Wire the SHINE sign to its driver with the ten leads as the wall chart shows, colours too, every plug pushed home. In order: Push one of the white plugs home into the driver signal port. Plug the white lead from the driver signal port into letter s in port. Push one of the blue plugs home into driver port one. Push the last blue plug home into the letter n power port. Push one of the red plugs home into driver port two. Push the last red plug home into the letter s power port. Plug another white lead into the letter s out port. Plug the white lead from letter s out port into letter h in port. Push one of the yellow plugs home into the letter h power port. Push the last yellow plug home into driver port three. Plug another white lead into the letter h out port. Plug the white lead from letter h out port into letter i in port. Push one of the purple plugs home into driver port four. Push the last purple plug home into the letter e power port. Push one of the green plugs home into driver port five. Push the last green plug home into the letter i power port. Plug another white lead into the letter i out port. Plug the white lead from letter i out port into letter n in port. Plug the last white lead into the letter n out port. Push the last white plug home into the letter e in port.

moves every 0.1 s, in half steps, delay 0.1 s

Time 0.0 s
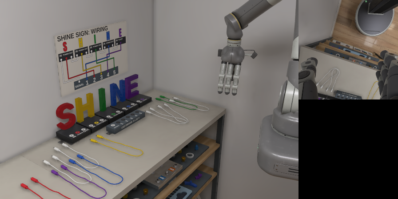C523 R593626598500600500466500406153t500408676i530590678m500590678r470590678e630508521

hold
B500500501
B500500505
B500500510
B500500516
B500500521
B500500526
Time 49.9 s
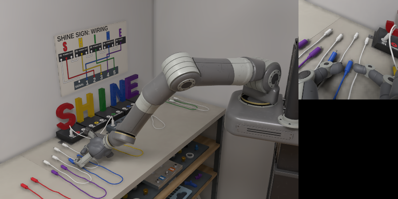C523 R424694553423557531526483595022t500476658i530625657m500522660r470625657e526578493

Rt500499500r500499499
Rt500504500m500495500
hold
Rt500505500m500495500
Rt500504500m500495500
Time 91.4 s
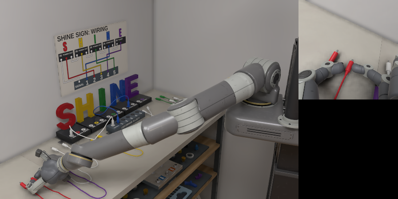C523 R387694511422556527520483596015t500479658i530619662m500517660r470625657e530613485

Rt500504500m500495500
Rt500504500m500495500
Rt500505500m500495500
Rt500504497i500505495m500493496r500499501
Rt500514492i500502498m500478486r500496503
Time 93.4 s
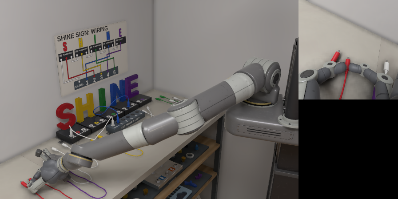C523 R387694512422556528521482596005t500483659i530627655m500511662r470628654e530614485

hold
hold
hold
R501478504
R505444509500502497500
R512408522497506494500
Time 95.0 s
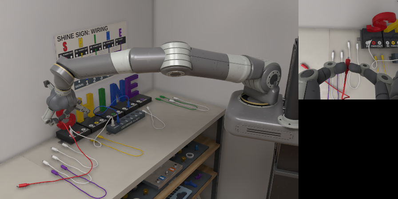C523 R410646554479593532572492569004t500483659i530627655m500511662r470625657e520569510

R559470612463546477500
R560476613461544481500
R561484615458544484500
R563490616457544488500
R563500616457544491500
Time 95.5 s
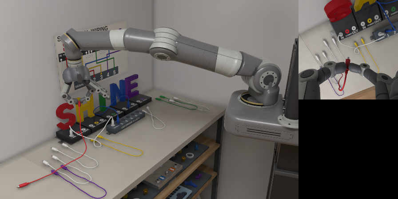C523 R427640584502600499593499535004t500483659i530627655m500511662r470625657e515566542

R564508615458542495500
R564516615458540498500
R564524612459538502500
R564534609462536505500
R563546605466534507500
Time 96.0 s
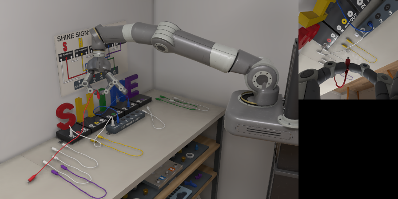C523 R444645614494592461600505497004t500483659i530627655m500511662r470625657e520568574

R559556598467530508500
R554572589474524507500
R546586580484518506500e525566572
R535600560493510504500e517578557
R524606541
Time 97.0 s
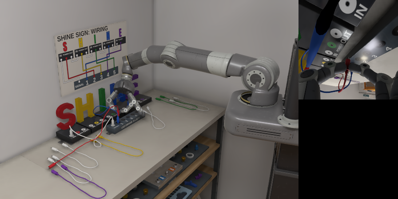C523 R462682638479581446597509476004t500483659i530627655m500511662r470625657e528591599

R537500472
R534498475
R528498477
R513496488
R499494499
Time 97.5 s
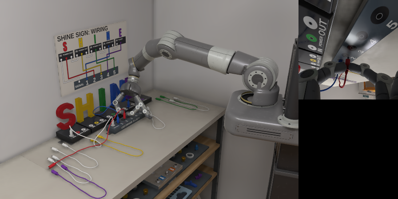C523 R469682632479582446597509476004t500483659i530627655m500511662r470625657e524580591

R490490509
R485486513
hold
R497496503
R500500500
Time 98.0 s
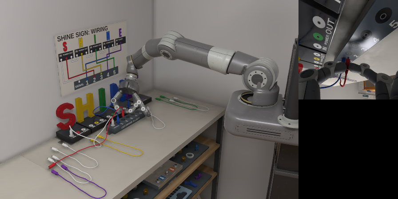C523 R467680633480582446597508476004t500483659i530627655m500511662r470625657e525581593

hold
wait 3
R501500499
hold
hold
hold
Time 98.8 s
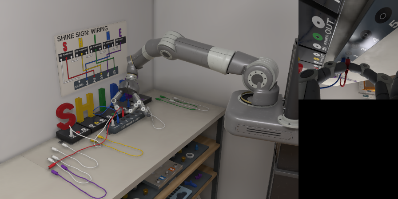C523 R467680633480582446597508476004t500483659i530627655m500511662r470625657e525581593

R497506500
R497510500501500501500
R500512500
R500510500
R501512501
R501512501
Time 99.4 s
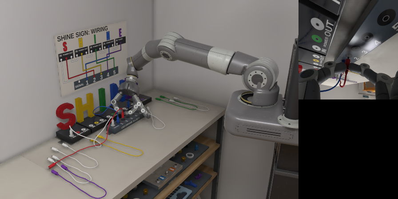C523 R467682633479582446597509476004t500483659i530627655m500511662r470625657e525583593

R500510500
R500512500
hold
hold
R500504500
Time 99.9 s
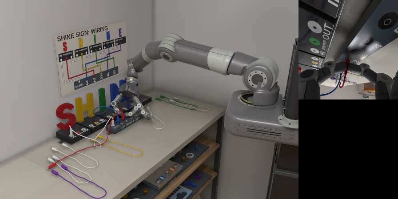C523 R467684633479582446597509476004t500483660i530627655m500510661r470625657e525584594

R500500500
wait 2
Rt500515491m500478486
Rt500500499m500499500
Rt500498500m500501500
Rt500497500m500503500
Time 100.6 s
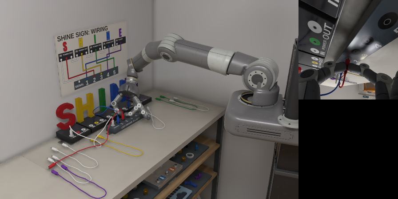C523 R467684633479582446597509476004t500482660i530627655m500510661r470625657e525584593

Rt500496500m500504500
Rt500493499m500509500
Rt500496499i500499501
Rt500499498
Ri500498501
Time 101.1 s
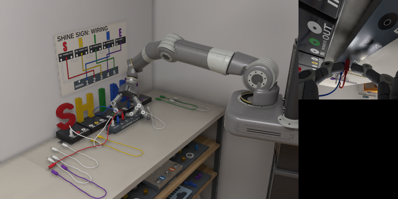C523 R467684633479582446597509476019t500476659i530626656m500518661r470625657e525584593

Rt500502499i500499501
R500498500m500500499
hold
hold
hold
R499494499512502495500
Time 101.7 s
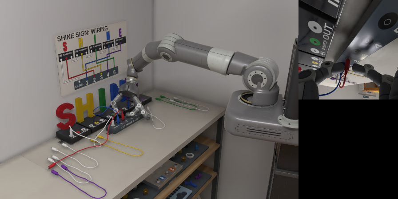C523 R467684633479582446597509476018t500478658i530625657m500519660r470625657e525584593

R496486493529502484500
R494478487544502477500e456454389
R495476488549502474500e456464375
R496480493539502481500
R499490499520500490500
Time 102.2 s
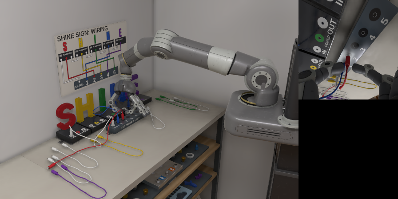C523 R466680632493597477597501476018t500478658i530625657m500519660r470625657e516574569

hold
hold
hold
R499498499t500505500m500495500
R497500497
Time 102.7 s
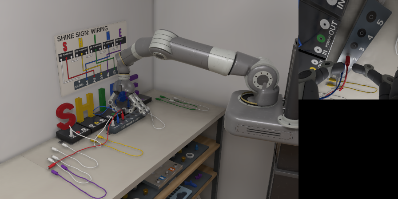C523 R466679632495598480597500476016t500479658i530625657m500518660r470625657e516574567

R499500499
R500500500t500504500m500495500
R501504501t500503500m500495500
R501508501t500504500m500495500
R501512501t500504499m500495500
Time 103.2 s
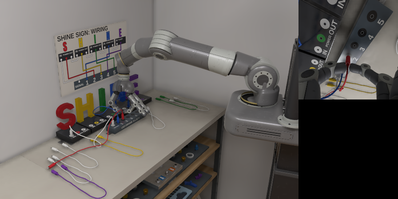C523 R466680632495598480597500476003t500485658i530625657m500511660r470625657e516575567

R501514499t500504499m500496500
R501518499t500503497i500499501m500493496
R501524499t500513492i500496503m500479486r500497503
R500528500t500520486i500492506m500468475r500493506
R499530499t500523484i500492506m500465471r500490508
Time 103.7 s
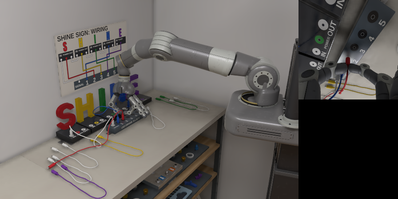C523 R466683633495598480597500476001t500486657i530621660m500511659r470622660e515576568

Ri500492506
Ri500492506r500492506
R499520496i500492505r500492505
R499516496i500492505r500492505
Ri500492505r500492505
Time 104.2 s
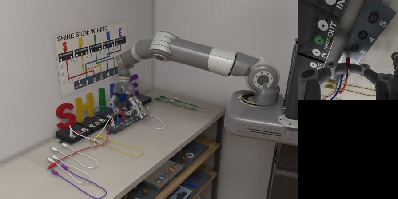C523 R466683633495598480597500476001t500486657i530609669m500511659r470608669e515576568

Ri500492505r500492505
Ri500492505r500492504
Ri500491504
R499516496i500494503m500465472r500498501
R499512496t500515489i500504498m500474481r500507497
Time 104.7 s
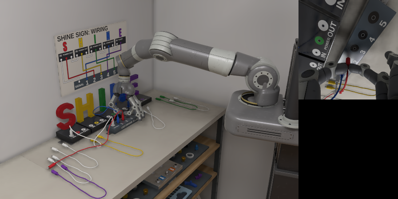C523 R466683633495598480597500476001t500486657i530596675m500511659r470599674e515576568

R499510496t500501497i500517490m500493494r500518489
R499506496t500491502m500509501r500517489
R499502496t500489502i500516489m500512501r500513491
Rt500488503i500513490m500515503r500511491
R499494499t500493501i500510492m500507501r500508493
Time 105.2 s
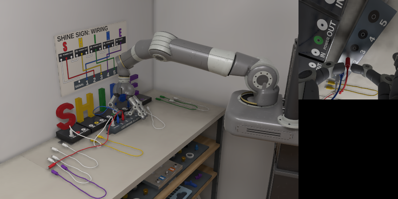C523 R466683632495598480597500476020t500477658i530617663m500520660r470620661e515576568

R499470501t500498500i500507495m500502500
R497442500t500501500m500499500
R491414487500492500500i500502499
R480396472497480500500r500503497
R467398452499462501500
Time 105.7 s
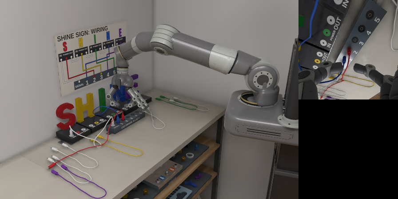C523 R464665629496598479599500483023t500476658i530624657m500522660r470623659e518566565

R456412434503444506500
R449430417509432513500i500501499e510448442
R445446407515428522500e513444423
R442460401520428531500
R442472398525430537500
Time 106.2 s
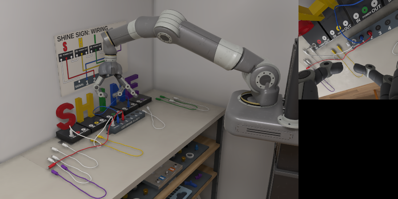C523 R449647607490599487588514545023t500476658i530623658m500522660r470622659e522550548

R445484401529436541500e542432413
R448492404529440544500i500502498e542446416
R453502413526446544500e540454440
R457508423525450542500
R461512433525456539500
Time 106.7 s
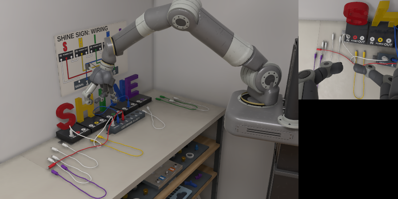C523 R435645581456590497540523589023t500476658i530623659m500522660r470622659e533535531

R467512446520466531500
R474514456514472525500
R478514464512476522500
R479514465512476522500e500498524
R479514462512474522500e491510502
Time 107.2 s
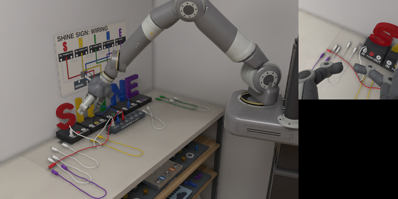C523 R427649568437577494508514599023t500476658i530623659m500522660r470622659e537531537

R475520458513472520500e478526476
R471526456515468522500e469542458
R468526456514466525500e464554449
R465530453514462525500e461564451
R459548440519452526500e452578477
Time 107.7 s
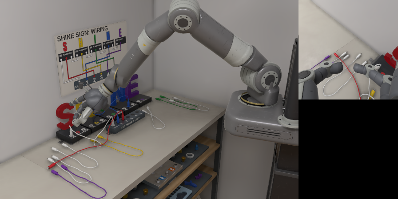C523 R420654557426566484479501598023t500476658i530623659m500522660r470622659e531539529

R452570433520448525500e446586503
R452588438515458519500e449594509
R461592451508474512500e457592507
R477578469504488504500
R489552485501496501500
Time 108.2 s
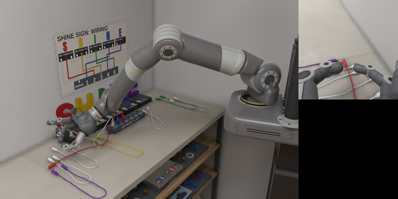C523 R408676540426557465447482583023t500476658i530623659m500522660r470622659e516566527

R497526497
hold
hold
R479522492
R458546484
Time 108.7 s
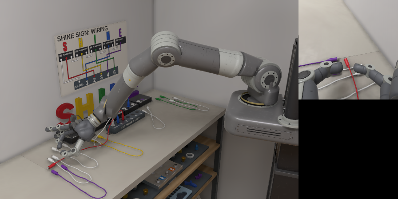C523 R405681539425557465447482583023t500476658i530623659m500522660r470622659e515571527

R460554485
R472548490
R485538495500502503500
R490530498
R496520498
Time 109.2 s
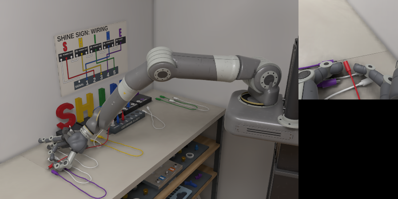C523 R398693536425556465447482583023t500476658i530623659m500522660r470622659e512584529

R500512500
hold
hold
hold
Rt500504500i500502498m500496500r500503497
Rt500505500m500495500
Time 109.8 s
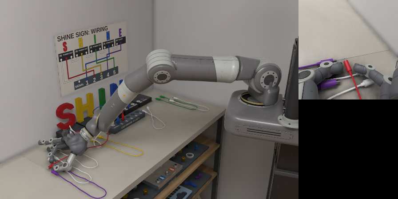C523 R398694536425556465448482583022t500476658i530623659m500522660r470622659e511585529

Rm500495500
Rt500504500m500495500r500503497
Rt500503500m500495500
R500504503t500503500m500495500
Rt500504500m500495500
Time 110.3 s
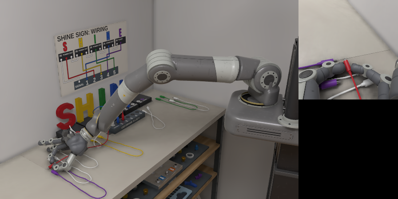C523 R398694536425556465448482583010t500481658i530622660m500515660r470621660e511585529

Rt500504500m500500499
Rt500504498i500502498m500494497r500503497
Rt500512492i500499500m500480487r500500499
Rt500519486i500496503m500468476r500497503
Rt500522483i500493505m500465472r500494505
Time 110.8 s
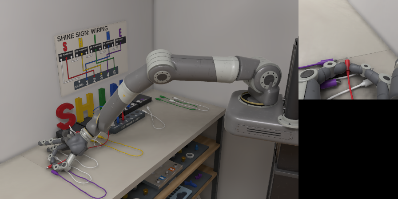C523 R398695536425556465448482583006t500483658i530619662m500512659r470619662e511585529

Rt500524482i500494504m500464472r500494505
Rt500525481i500496503r500493505
Rr500494504
Rt500525480i500501499r500495503
Rr500494504
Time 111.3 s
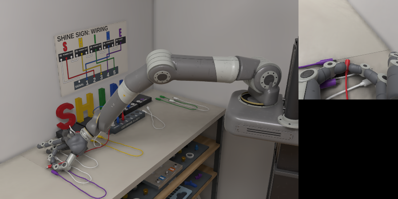C523 R398694537425556465448481583005t500483660i530608670m500511660r470612668e511585529

Ri500509494r500507495
Ri500509494r500517486
Rr500520482
Ri500509492
Ri500510492r500503497
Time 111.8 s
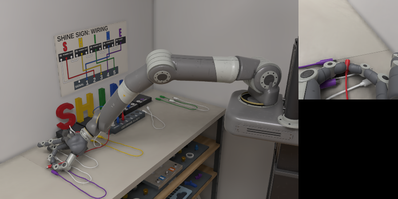C523 R398694537425556465448481583005t500483660i530614666m500511660r470628654e511585529

Rr500498502
Ri500508493
hold
hold
hold
R500476500
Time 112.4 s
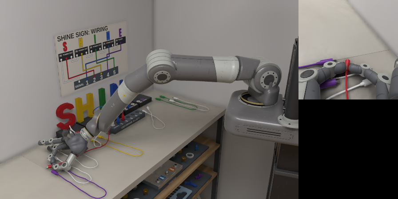C523 R398694537425556465448482583005t500483660i530620661m500511660r470625657e511585529

R503444503503502497500
R502414509512516492500
R505404514523532484500e540398434
R505424512523532487500e539424432
R504458507516524491500e526462452
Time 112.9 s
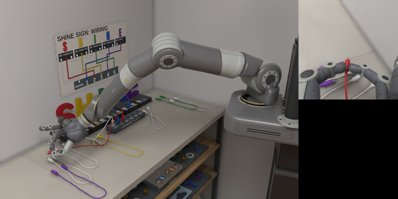C523 R399675539425565486461474588005t500483660i530620661m500511660r470625657e518565518

R501482510512520492500
R500484508512518495500
R501482504510516496500
R503484503510516493500
R503484506510518493500
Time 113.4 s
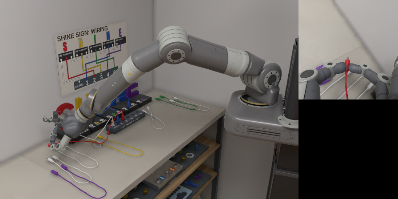C523 R400671542428570505474467591005t500483660i530620661m500511660r470625657e522560514

R502486509509518495500
R504486504509516495500
R500476508512522495500
R501470513512530495500
R506472516513536494500
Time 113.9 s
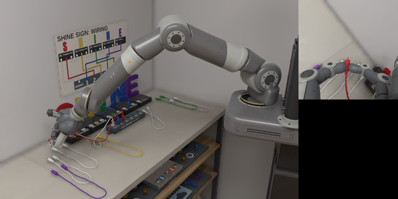C523 R400665545435571526492460591004t500483660i530620661m500511660r470625657e522553527

R508478515515536492500
R508478515513538494500
R516474523512550495500
R525472531511560498500
R535472536510566499500
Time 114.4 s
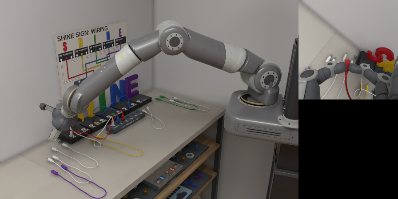C523 R404657551457569558529450581004t500483660i530620661m500511660r470625657e519560524

R555470545504578504500
R572470556497586511500
R578472559488588516500e487520545
R574474557479586522500e491496579
R558478555472582528500e497480595
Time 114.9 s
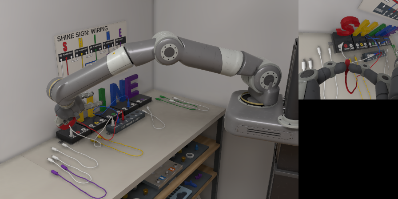C523 R423649565500573568584463540004t500483660i530620661m500511660r470625657e516566532

R539484549466578534500e504478608
R515488540459572538500e509480616
R494492541454568539500e516488615
R472498544451566542500e520500614
R458504546450564546500e526506620
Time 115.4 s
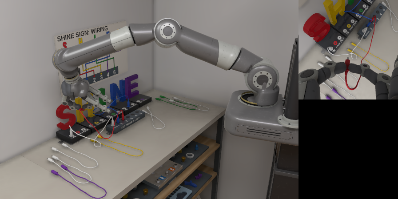C523 R425646576504595531598502482004t500483660i530620661m500511660r470625657e519561562

R451510550448560547500e534514629
R449514554448558547500e545526635
R458520558450556546500e556522627
R469528555450554546500e565510616
R486538550453554543500e578520618
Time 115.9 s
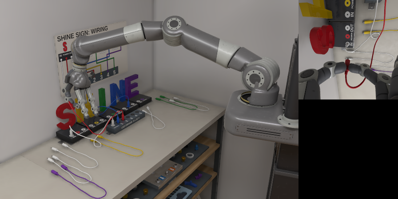C523 R413650589469595492567516428004t500483660i530620661m500511660r470625657e531565595

R499548550454554539500e584542619
R506572546465540530500e566566596
R508598539479520516500
R506598524491508508500
R504578510
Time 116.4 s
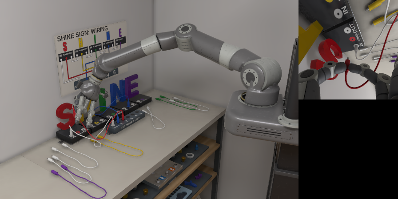C523 R413670600446582482539506408004t500483660i530620661m500511660r470625657e544580615

R507554496
R509540486
R508528485
R506516489
R505506493
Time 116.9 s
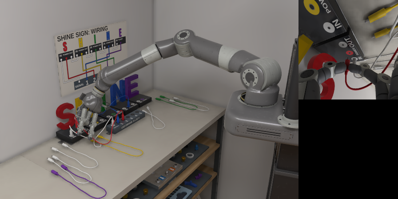C523 R414680598445582482539506408004t500483660i530620661m500511660r470625657e543584615

hold
hold
R499506501501500501500
R499512501503500503500
R499514499
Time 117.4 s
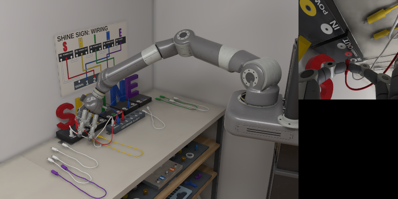C523 R415681598445582483539507408004t500483660i530620661m500511660r470625657e543584615

R499512499
R500510500
R501510501
R500510500
R500512500
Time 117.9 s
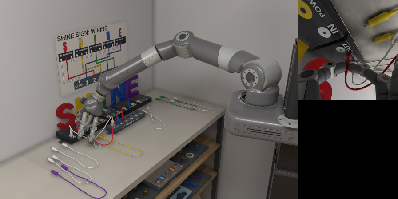C523 R414684598444581483539508408004t500483660i530620661m500511660r470625657e542586615

R501512499
hold
R501508499
R500506500
hold
hold
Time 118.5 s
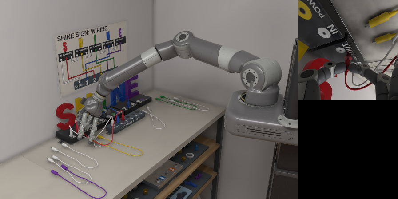C523 R414684598444581483539508408004t500483660i530620661m500511659r470625657e542586615

Rt500507495i500505496m500483489
Rt500494499m500511501
R501504499t500494498m500513500
Rt500494497m500515501
Rt500497499m500506501
Rt500500499m500499501
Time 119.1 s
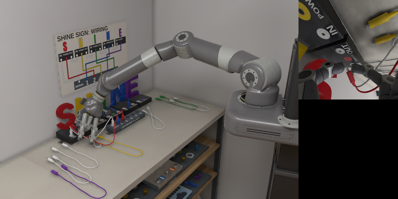C523 R414685598444581483539508408022t500478657i530625657m500523660r470625657e542586615

Rt500501501
Rm500497500
R500498500
hold
R499498501502500496500
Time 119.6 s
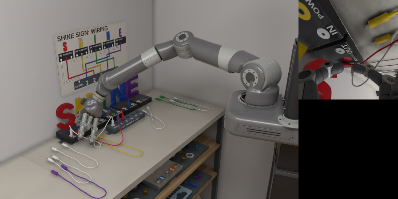C523 R414684598444581483539508408019t500478658i530625657m500520660r470625657e542586615

R496492501504500480500
R493484498507502464500
R492480497509502459500
R490482495509502465500
R493486498507502469500
